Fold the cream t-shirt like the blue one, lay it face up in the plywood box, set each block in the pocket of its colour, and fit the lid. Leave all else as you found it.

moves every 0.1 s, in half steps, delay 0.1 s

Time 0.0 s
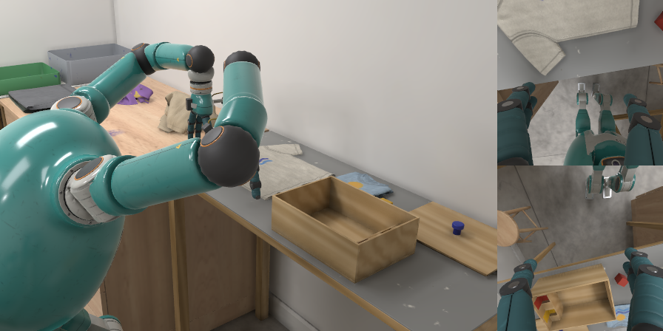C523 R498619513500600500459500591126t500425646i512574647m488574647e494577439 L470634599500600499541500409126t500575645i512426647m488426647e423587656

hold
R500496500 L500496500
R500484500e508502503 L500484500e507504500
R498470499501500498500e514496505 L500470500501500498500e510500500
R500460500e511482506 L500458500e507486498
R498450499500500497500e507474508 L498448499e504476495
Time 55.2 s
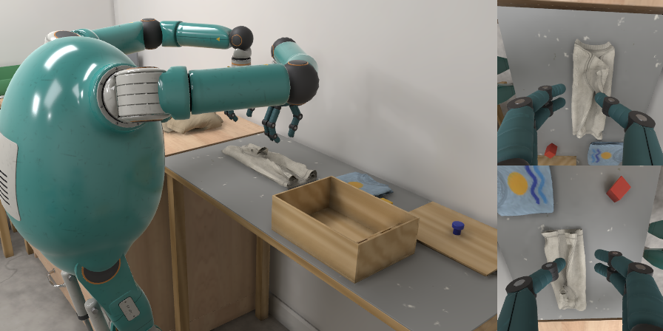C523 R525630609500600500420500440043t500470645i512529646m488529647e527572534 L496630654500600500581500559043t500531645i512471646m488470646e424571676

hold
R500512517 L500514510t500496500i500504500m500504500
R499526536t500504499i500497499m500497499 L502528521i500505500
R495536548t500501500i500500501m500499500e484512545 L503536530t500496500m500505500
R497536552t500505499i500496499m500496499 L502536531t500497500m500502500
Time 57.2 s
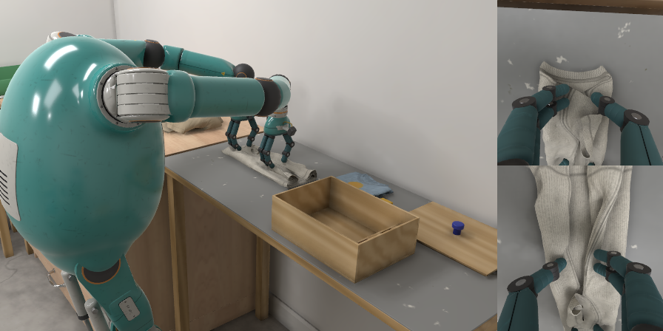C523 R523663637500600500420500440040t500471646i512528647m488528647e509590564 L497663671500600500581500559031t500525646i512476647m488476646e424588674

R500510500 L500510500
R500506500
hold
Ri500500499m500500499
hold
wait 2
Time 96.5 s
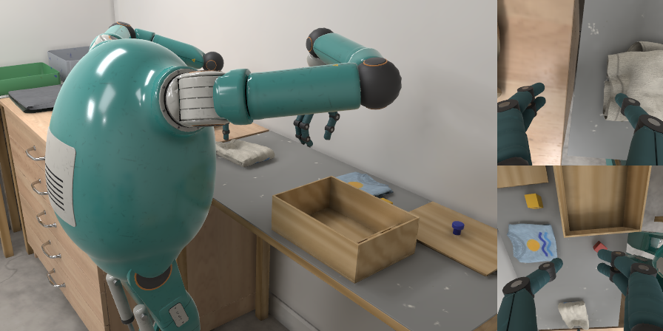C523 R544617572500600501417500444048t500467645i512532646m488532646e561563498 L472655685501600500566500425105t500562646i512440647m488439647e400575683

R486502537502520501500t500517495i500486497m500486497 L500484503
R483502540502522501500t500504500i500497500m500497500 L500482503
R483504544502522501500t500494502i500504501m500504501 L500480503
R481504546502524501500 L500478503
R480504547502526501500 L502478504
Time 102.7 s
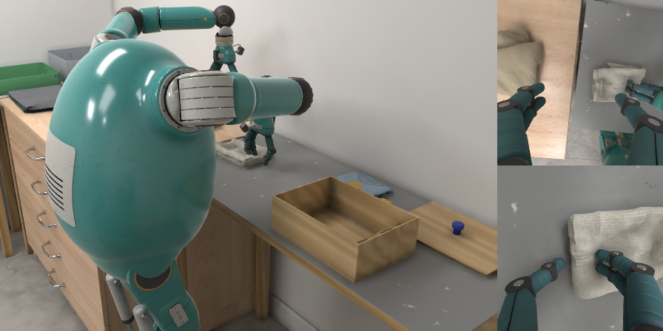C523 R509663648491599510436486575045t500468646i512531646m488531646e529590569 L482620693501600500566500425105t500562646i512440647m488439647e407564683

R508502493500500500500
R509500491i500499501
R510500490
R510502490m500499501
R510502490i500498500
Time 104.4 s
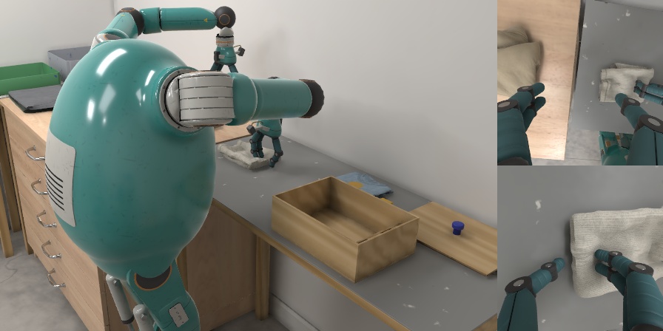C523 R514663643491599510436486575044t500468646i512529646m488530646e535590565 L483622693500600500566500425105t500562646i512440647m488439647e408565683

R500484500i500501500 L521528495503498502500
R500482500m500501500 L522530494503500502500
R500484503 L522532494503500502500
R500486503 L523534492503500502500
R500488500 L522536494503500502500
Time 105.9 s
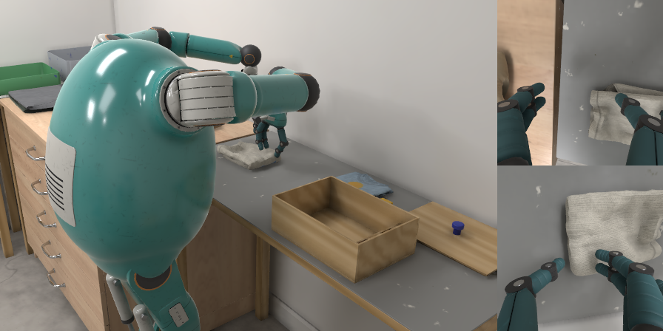C523 R518657648490599510436486575045t500468646i512530646m488531646e532587568 L498651688491599510566513426105t500562646i512440647m488439647e429580681

R503504502 L501528498502500501500
R502506501 L500526500
R502510501 L500526500
R502514501 L500524500
R500514500 L500520500
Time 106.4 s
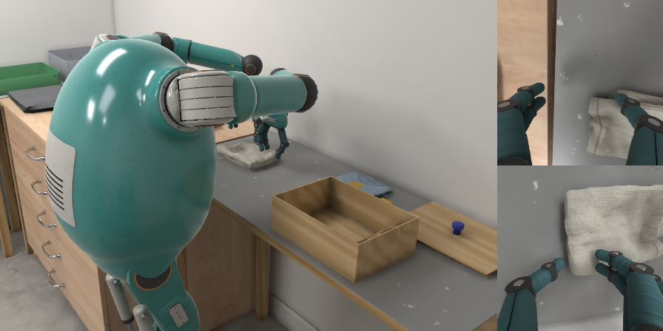C523 R519659648491599510436486575045t500468646i512530646m488531646e531588568 L498658688491599510566514426105t500562646i512440647m488439647e431583680

R500514500 L500518500
R500514500 L501516498
R500514500 L500514500
R500514500 L500512500
R500512500 L500512500
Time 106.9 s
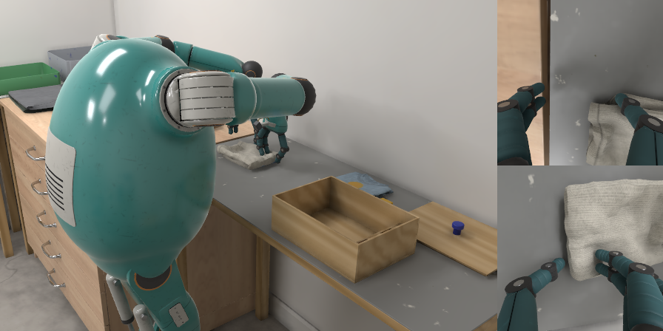C523 R519663648491599510436486575045t500468646i512530646m488531646e530590569 L498662688491599510566514426105t500562646i512440647m488439647e431585680

hold
R500502500
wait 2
L500504500
hold
R502500497
R505502494i500501501
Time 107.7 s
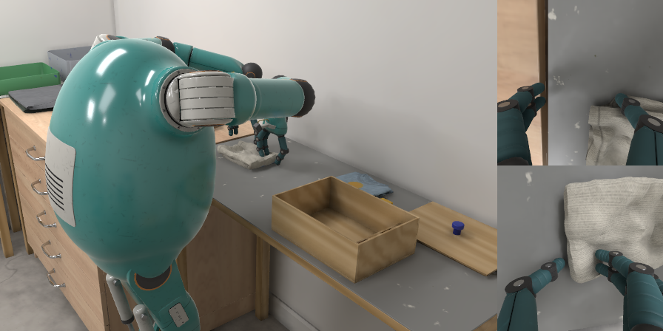C523 R519663648491599510436486575045t500468646i512530646m488531646e530591569 L498663688491599510566514426105t500562646i512440647m488439647e431586680

R506502492
R505500494e508492493
R506500495m500499500
R508500493
R507502490i500498499 Lt500500499
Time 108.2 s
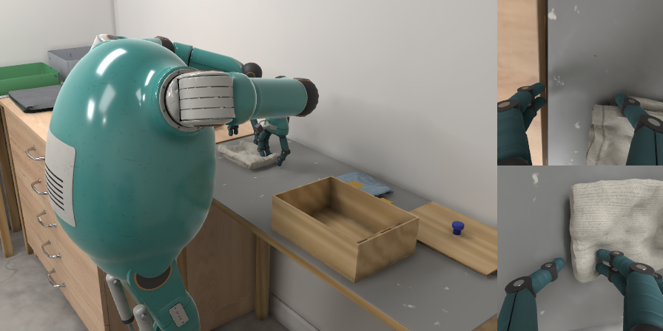C523 R520663646491599511436486575046t500468646i512532647m488531646e533590567 L498663688491599510566513426105t500562646i512440647m488439647e431586680

R506500492
R505500494i500497499
R508500493 Lt500499500
R506500492
R506500492
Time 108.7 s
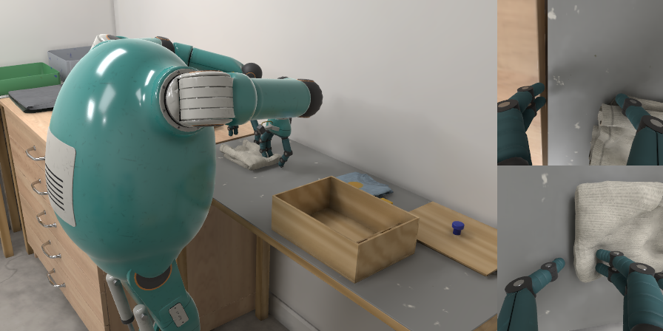C523 R522663644491599511436486575046t500468646i512531647m488531646e535590564 L498663688491599510566513426106t500562645i512440647m488439647e431586680

R505500494i500497500 L500502500t500499501
R505502494
Ri500498500
R501500498m500499501
hold
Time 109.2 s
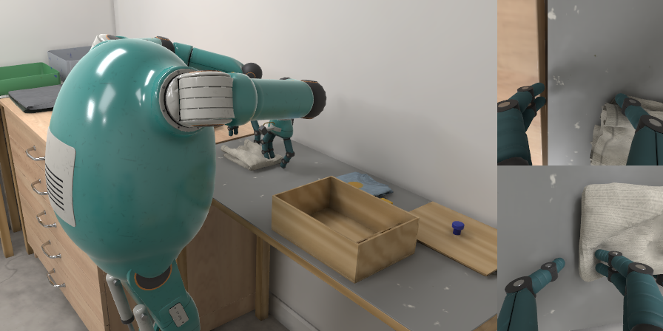C523 R523663643491599511436486575045t500468646i512530647m488531646e536590563 L498663688491599510566513426105t500562645i512440647m488439647e431586680

hold
Rm500499500
Lt500499501
hold
Ri500499500
Ri500500501m500500499
Ri500501500 Lt500499500
L500502500
R500496500 L499494502
R500490500500502500500 L499484502
R500486500 L500474500
R500486500500502500500 L500470500t500501500
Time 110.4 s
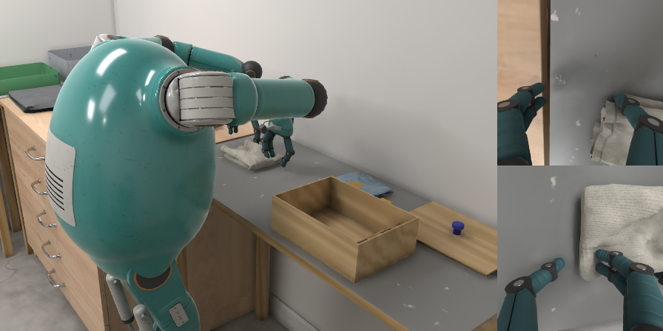C523 R523662643491599511437486576045t500468646i512531647m488531646e537590563 L498661688491599510566514426105t500561646i512440647m488439647e431585680

R500486500500502500500 L499468502
R497486500500502500500 L499468502
R497488500500502500500 L500468500
R498490499500504500500 L500466500499498502500
R500490497 L497462498498488499500
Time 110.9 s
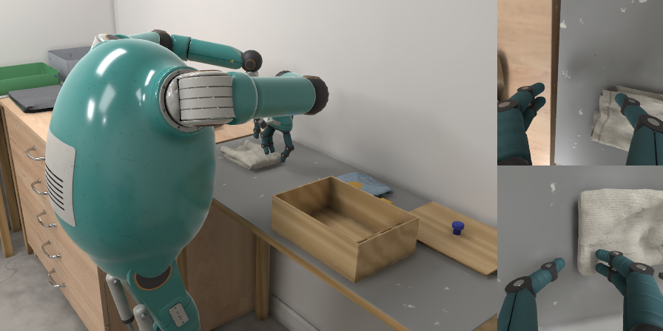C523 R523658643491599511438486577045t500468646i512531647m488530646e538588563 L498652688491599510566514426105t500562646i512440647m488439647e430581681

R498492499500502500500 L494460495498480496500
R494496498500502500500 L488460489496474495500
R492500497 L483458483496472495500
R492500494 L478456476496470495500
R489500492 L471456472495468494500e464470506
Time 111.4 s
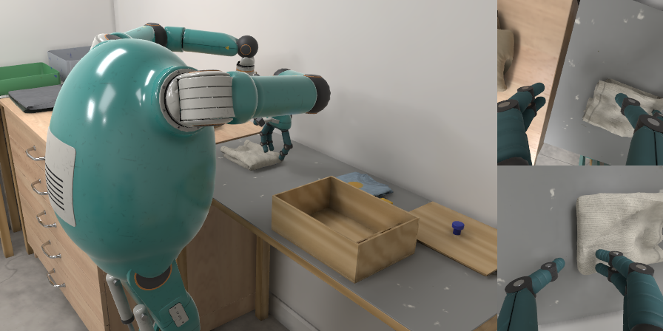C523 R521657642491599511440486578045t500468646i512531647m488530646e538587562 L495640685493600506581509442105t500562646i512440647m488439647e425576682

R485502489 L468458466495468494500
R484502488 L466462465496468495500
R487500491 L466466465496468495500
R489500495 L468470466495466494500
R491502496 L474476468496466495500
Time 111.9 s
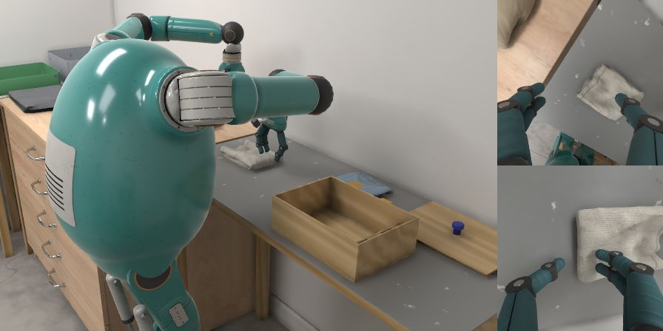C523 R517657639491599511440486578045t500468646i512531647m488530646e540587560 L485629675499600501596501472105t500562646i512440647m488439647e412568683

L475480470498464499500
R500504497 L477482471498462499500
R500506500 L477482471498464499500
R500510500 L477484471499464502500
R500512500 L480486470499464502500
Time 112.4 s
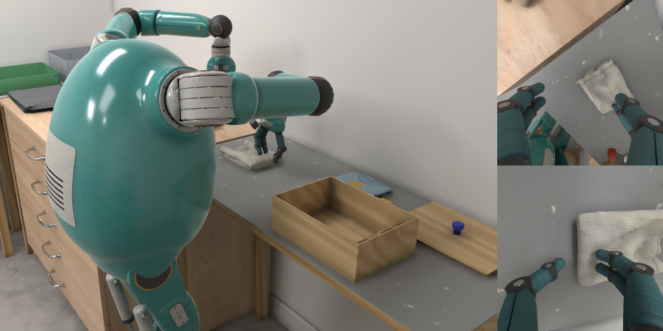C523 R517658639491599511440486578045t500468646i512531647m488530646e540587560 L479624667500600500600500503105t500562646i512440647m488439647e406565683

R500514500 L481488471500466500500
R500514500 L480490473500468500500
R500514500 L482492474499470502500
R500516500e498502503 L483494475499472502500
R500516500 L485496477500474500500
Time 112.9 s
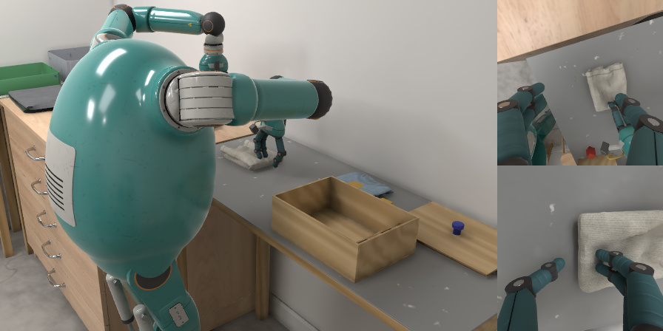C523 R517662639491599511440486578045t500468646i512530647m488530646e539589561 L474621659500600500593500537105t500562646i512440647m488439647e403562682

R500514500 L487496478500476500500
R500514500 L488498479500478500500
R500512500 L490500483500482500500
L494500491
hold
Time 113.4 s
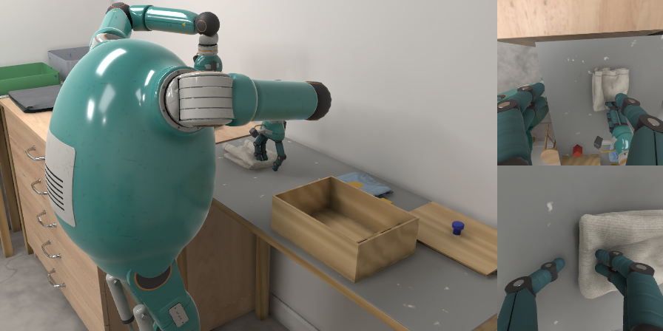C523 R517664639491599512440485578045t500468645i512530646m488530646e539590561 L471620654500600500585500552105t500562646i512440647m488439647e401561682

Rm500501501
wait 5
R499508502t500505500i500496501m500496501 L500498503500498500500
R498508503m500495500
R495506504i500496500m500495500 L502500501
R495506504t500505500i500495500m500495500
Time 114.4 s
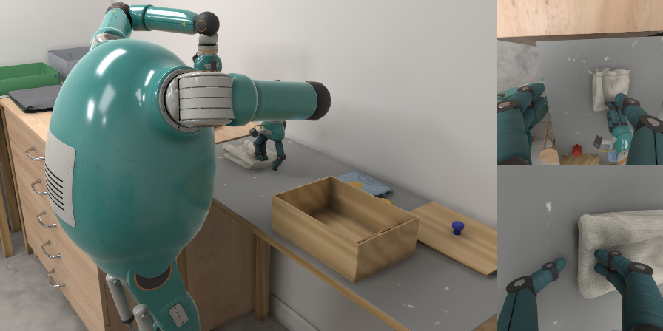C523 R516664639491599512440485578038t500472645i512527647m488527646e539590561 L471620654500600500585500553105t500562646i512440647m488439647e402561682

R496506505t500505500i500495500m500496500
R498506503t500505500m500496500
R498506503t500505500i500496500m500496500
R498506503t500505500i500496501m500496501
R498506503t500505500i500496501
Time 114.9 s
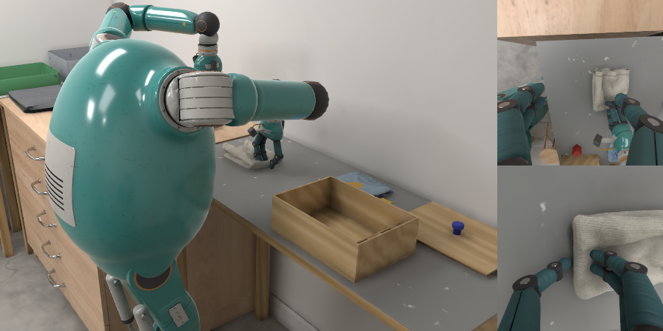C523 R515664641491599512440485578025t500479645i512521646m488521646e537591562 L471620654500600500585500553105t500562646i512440647m488439647e402561682

R498506503t500505500i500497501m500497501
R498506503t500505500i500496500m500496500
R496506502t500505500i500496500m500496500
R495506504t500505500i500496500m500496500
R496506505t500505500i500496501
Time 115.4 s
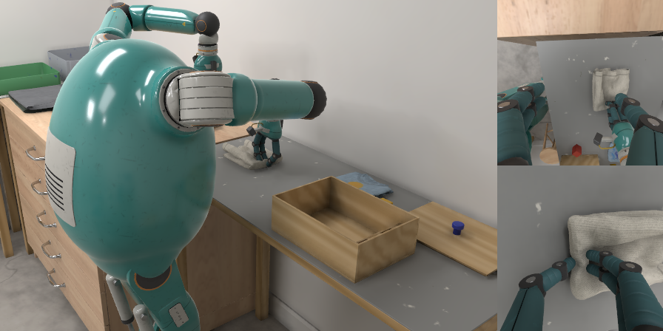C523 R514664642491599512440485578013t500486646i512515646m488515646e536590563 L471620654500600500585500553105t500562646i512440647m488439647e402561682

R498506503t500505500i500496501m500497501
R498506503t500505500i500496501m500497501
Rt500506500i500495500m500497501
Rt500507499i500495500m500496500
Rt500507499i500495500m500496500
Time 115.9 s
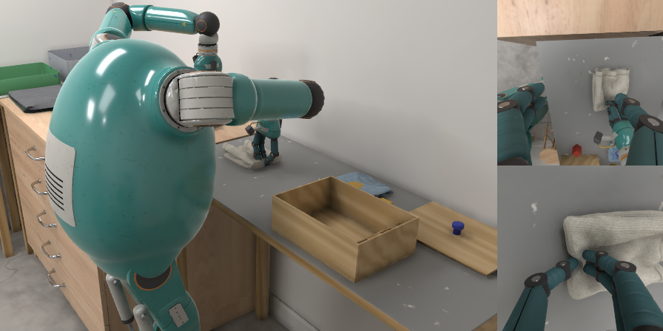C523 R514664643491599512440485578004t500490646i512511647m488511646e535590564 L471620654500600500585500553105t500562646i512440647m488439647e402561682

Rt500503499i500499500m500496500
Rm500495501
Rm500495500
Rt500509496i500495498m500496498
Rt500521489i500485494m500487493
Rt500531480i500476488m500478488
R500502497t500533477i500474486m500475486
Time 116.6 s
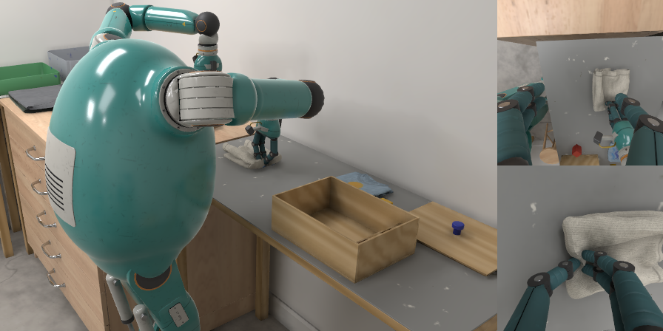C523 R514663643491599512439485578000t500494646i512509646m488508646e535590564 L471620654500600500585500553105t500562646i512440647m488439647e402561682

R500494497500502500500
R500488500m500476487
R499482502502500501500t500531479
R498476503
R498474503502500501500
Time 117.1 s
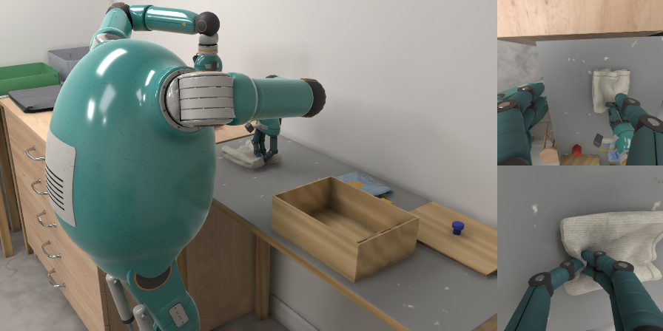C523 R513660643491599513440484578000t500495645i512509646m488508646e536589564 L471620654500600500585500553105t500562646i512440647m488439647e402561682

R498474503502500504500
R498474503
R496472505502500501500
R492470507
R492470507502500501500
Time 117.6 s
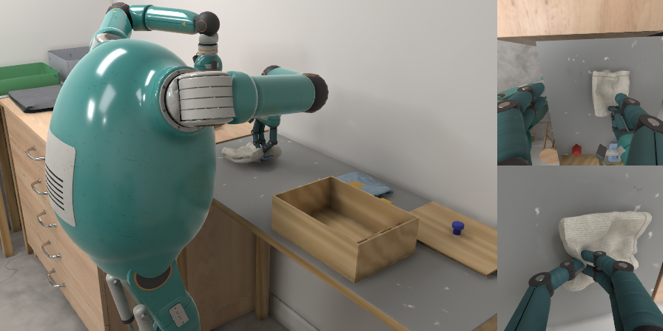C523 R513653644489598514440482578000t500495645i512509646m488508646e537586564 L471620654500600500585500553105t500562646i512440647m488439647e402561682

R491470509
R493472510e495478506
R492472511502500501500
R490474510
R490474510
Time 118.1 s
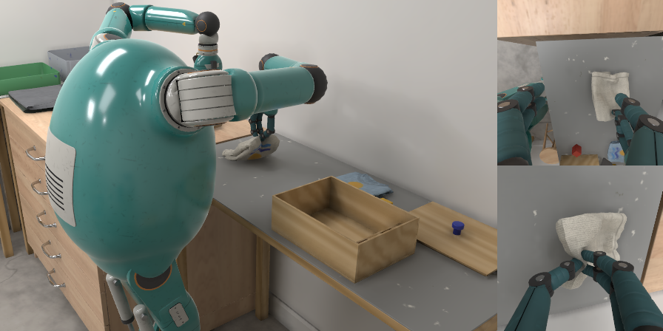C523 R510644647488598515441480578000t500495645i512509646m488508646e536580566 L471620654500600500585500553105t500562646i512440647m488439647e402561682

R490476510502498501500
R491480509
R494482508
R494484508
R496492505
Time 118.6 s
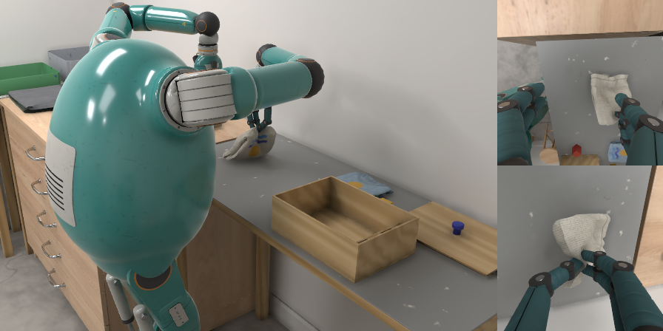C523 R508639649487598516440480577000t500495645i512509646m488508646e535578567 L471620654500600500585500553105t500562646i512440647m488439647e402561682

hold
hold
hold
hold
hold
R500500500
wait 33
R500498500
R498492503
R494486508
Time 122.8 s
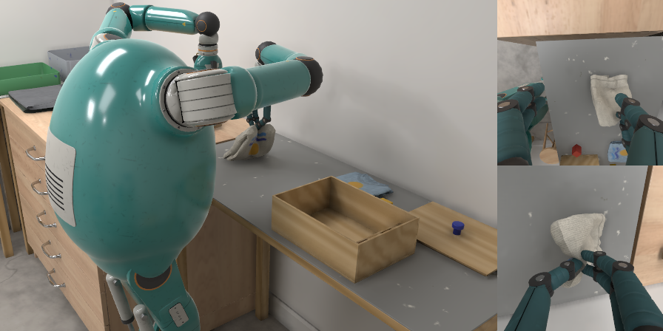C523 R508637650487598516440480577000t500495645i512509646m488508646e534577568 L471620654500600500585500553105t500562646i512440647m488439647e402561682

R491482509
R491478509
R491476509
R492476507
R494474505502502501500
